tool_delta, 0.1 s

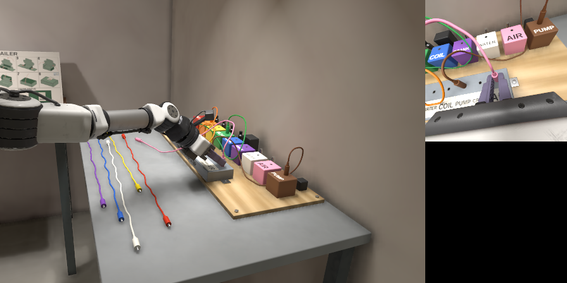R 45 378 910, 71 64 31, 40 0 -92, 11. Base. Camera 443, 2 33 94, 100 -6 0

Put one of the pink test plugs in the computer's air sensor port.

R501500499499499500510 B500500500
